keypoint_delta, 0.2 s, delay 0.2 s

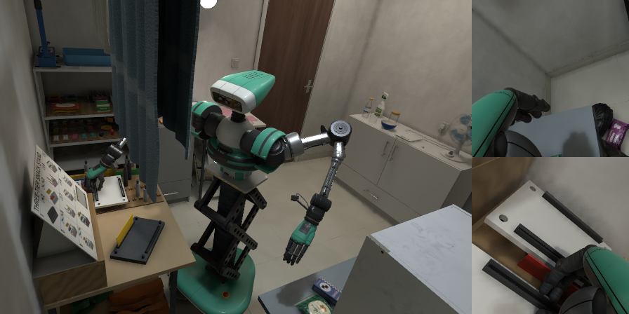R -590 954 1264, 0 100 0, -88 0 -47, 16, tips 15 32 124, 23 63 125, 6 63 126, -10 40 65, -21 39 59. L 347 863 880, 3 100 4, 64 -5 77, 96, tips 15 12 123, 21 -106 124, 4 -106 125, -13 -107 122, -28 -104 102. Base. Camera 1014, 6 47 88, 99 -13 0

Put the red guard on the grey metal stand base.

R499495500504501501496501497t500498500i500501500m500502500r500500500l500500500 L500500500
